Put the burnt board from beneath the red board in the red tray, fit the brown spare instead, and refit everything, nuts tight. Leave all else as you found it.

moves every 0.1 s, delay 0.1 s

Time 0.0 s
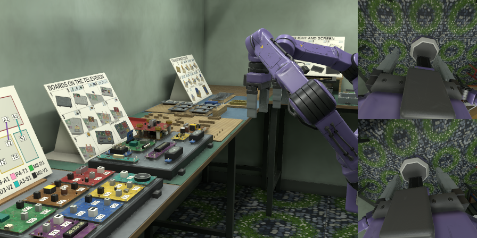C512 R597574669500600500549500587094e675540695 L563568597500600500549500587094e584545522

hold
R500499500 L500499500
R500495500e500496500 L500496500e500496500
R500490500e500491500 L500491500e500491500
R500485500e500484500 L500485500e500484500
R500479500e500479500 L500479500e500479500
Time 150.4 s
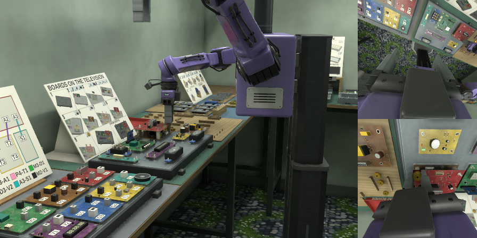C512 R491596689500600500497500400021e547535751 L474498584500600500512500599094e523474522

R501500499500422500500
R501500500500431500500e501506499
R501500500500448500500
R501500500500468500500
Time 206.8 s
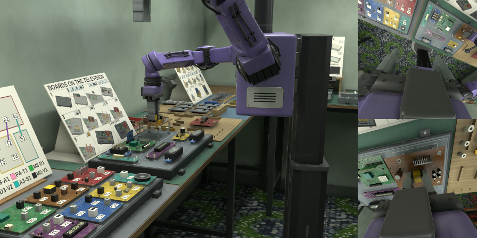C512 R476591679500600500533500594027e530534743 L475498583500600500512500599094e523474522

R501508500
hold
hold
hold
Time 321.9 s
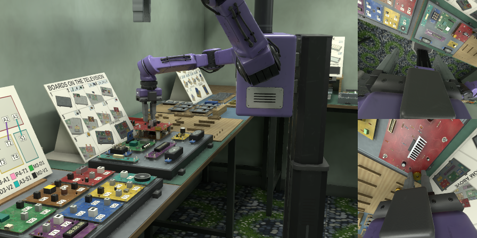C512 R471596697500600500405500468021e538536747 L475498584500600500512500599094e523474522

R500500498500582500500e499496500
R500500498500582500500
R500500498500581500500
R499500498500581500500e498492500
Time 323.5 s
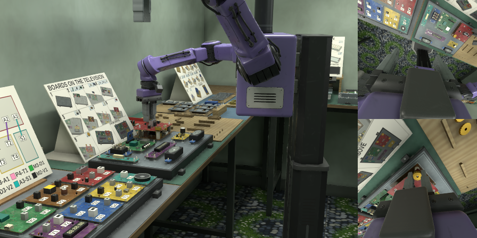C512 R471596696500600500575500566021e536529747 L475497583500600500512500599094e523474522

R499500500500502500515
hold
hold
hold
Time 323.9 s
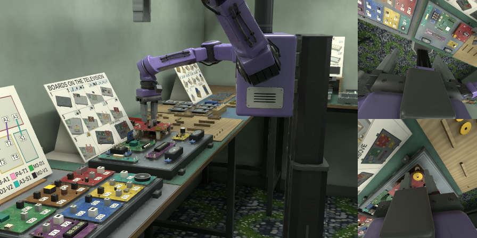C512 R470596696500600500576500565036e536529747 L475498583500600500512500599094e523474522

R501496500
R501489500
R502480505500497500500
R506472515500493500500e515493508
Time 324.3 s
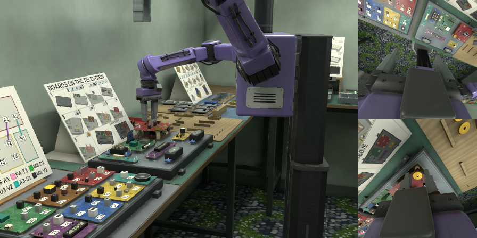C512 R471594696500600500576500565036e536528747 L475498583500600500512500599094e523474522

R512473532500486500500e527495513
R520482552500479500500e543500518
R526491567500472500497
R530498576500469500500
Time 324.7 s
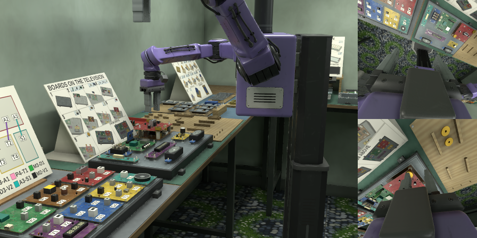C512 R474587706500600500565500576036e543527750 L474498583500600500512500599094e523474522

R529508573501470500500
R524521562501474500500
R518536544501481499500
R510546526
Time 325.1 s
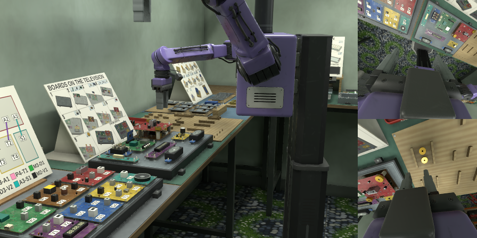C512 R483590728499600500539501592033e561527755 L475497584500600500512500599094e523474522

R505546513
R502538505500498500500
R500526501
R500514500
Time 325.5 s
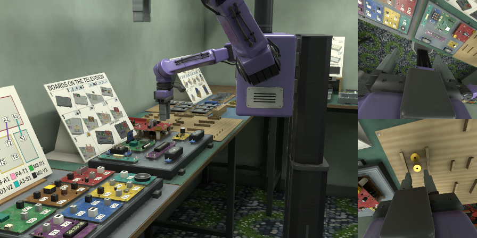C512 R485603733501600500532500595033e563528756 L474498583500600500512500599094e523474522

hold
hold
hold
hold
hold
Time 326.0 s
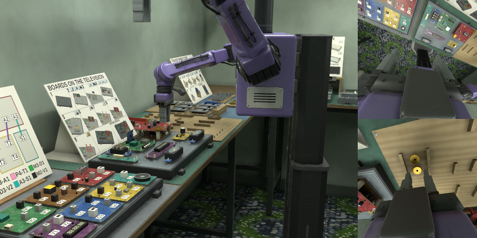C512 R485606733500600500532500595033e563529755 L475498583500600500512500599094e523474522

hold
R500507500
R500515500
R500521500
R499522500
R499516500
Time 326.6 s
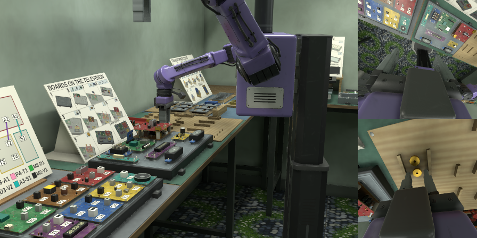C512 R485610733500600500532500595033e562529755 L475498583500600500512500599094e523474522

R500509500500500500467
R500503500
hold
hold
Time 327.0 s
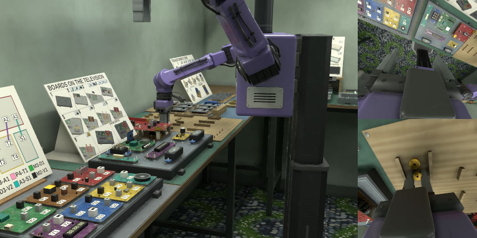C512 R485613733500600500532500595021e561530755 L475498583500600500512500599094e523474522

R500499500
R500492500
R500482500
R500466500
R500453500
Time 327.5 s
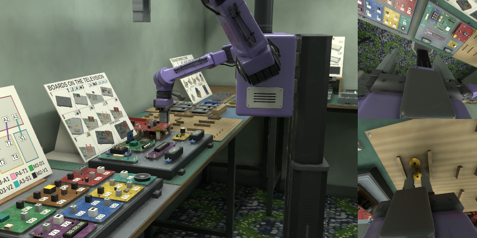C512 R485610733500600500532500595021e561530755 L474498583500600500512500599094e523474522

R500443499500499500500
R499441497500495500500
R496450488500480500500
R492464479500463500500
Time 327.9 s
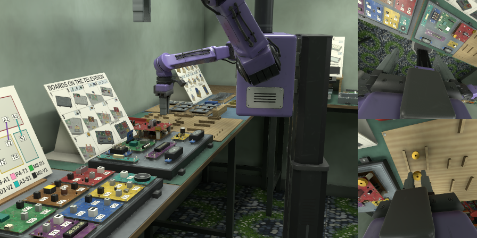C512 R485594733500600500530500595021e564527756 L475498583500600500512500599094e523474522

R489479468501446500500e480502497 Le500500500
R487490462501436500500
R486497459500431500500
R485499458500429500500
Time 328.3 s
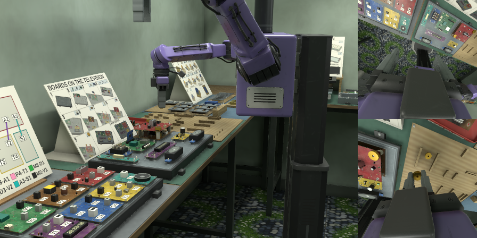C512 R481587723500600500475500597021e560526755 L475498583500600500512500599094e523474522

R485500458500428500500
R485500458500427500500e468507490
R485500458500427500500
R485500458500427500500
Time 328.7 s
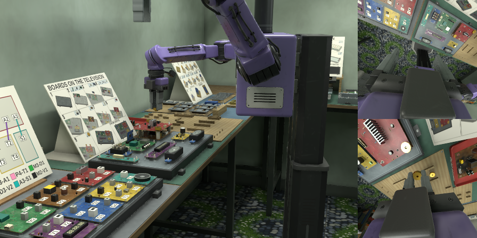C512 R476587710500600500414500551021e550528753 L475497583500600500512500599094e523474522

R485500458500427500500
R485500458500427500500e466510483
R485499458499428500500e469512483
R485499458499428500500e468514480
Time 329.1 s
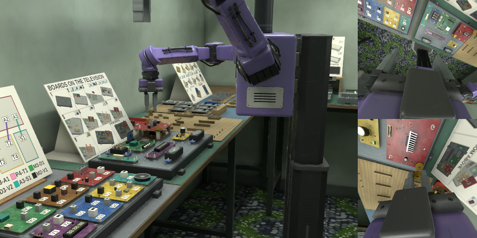C512 R472587697500600500403500474021e539530749 L475498583500600500512500599094e522474522

R485499458499428500500e469512479
R485500458500427501500e469515476
R486501458500428501500e470513475
R486502460500432501500e473514475
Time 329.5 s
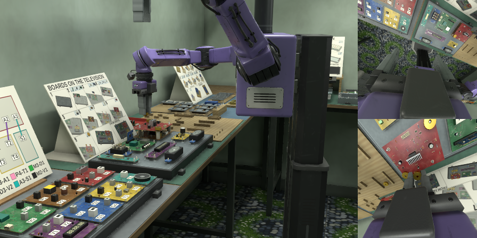C512 R467587684501600500450500414021e529534742 L475498583500600500512500599094e523474522

R490507468500446500500e480515479
R493511478499463500500
R497511489499480500500
hold
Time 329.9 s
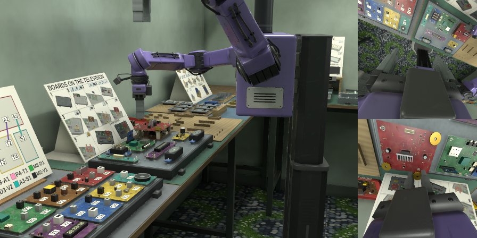C512 R463589674500600500505500400021e522539735 L474498583500600500512500599094e523474522

hold
R500500500
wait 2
R500504500
R500508500
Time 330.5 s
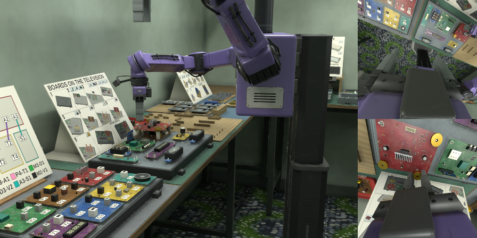C512 R463590674500600500509500400021e521540734 L475498583500600500512500599094e523474522

R500512500
R500512500
R500511500
R500510500
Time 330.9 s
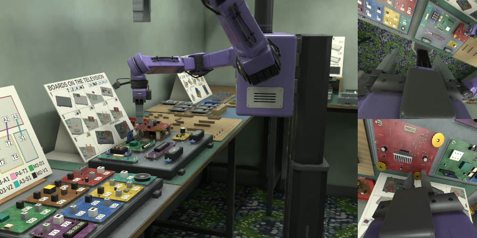C512 R463593674500600500509500400021e522541734 L475498583500600500512500599094e523474522

hold
R501504499
R501502499500500500500
hold
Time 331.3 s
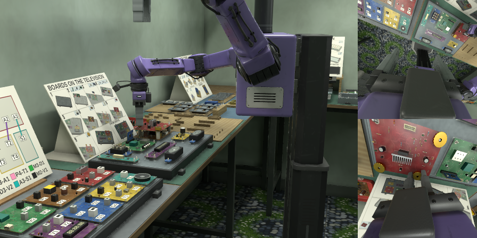C512 R463595674500600500509500400021e522542734 L475497583500600500512500599094e523474522

hold
R501502499500515500500
R501502499500532500500e500498501
R501502499500552500500
R501502499500566500500e499493501
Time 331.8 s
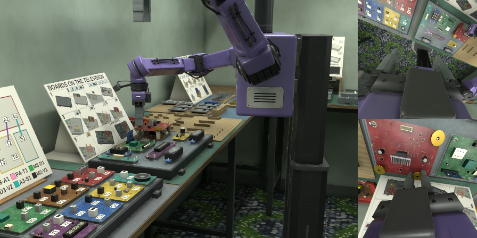C512 R463595674500600500498500400021e522541734 L475498584500600500512500599094e522474522

R501502499500575500500
R501502499500579500500e498489501
R501502499500580500500
R501502499499581500500e498491500
